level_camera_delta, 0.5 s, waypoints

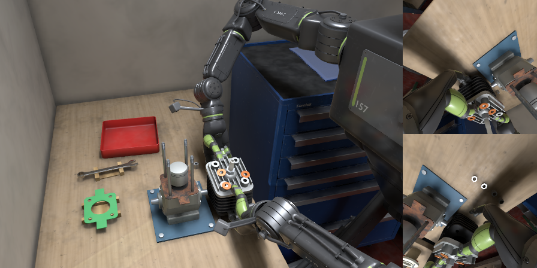R 46 638 742, 26 28 -93, -7 96 27, 95, tips 17 -3 125, 24 106 124, 6 108 125, -10 40 66, -21 39 59. L 78 629 626, -24 9 97, -1 -100 9, 60, tips 15 -20 125, 24 -95 126, 7 -96 126, -10 -43 56, -22 -42 51. Base. Camera 706, 0 57 82, 100 0 0

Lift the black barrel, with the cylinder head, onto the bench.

R499497502495500500497t498491498i495500500m498466492r500500500l500500499 L503505496498500499486t503466490i499514502m500513499r500501501l500500500 B500500500
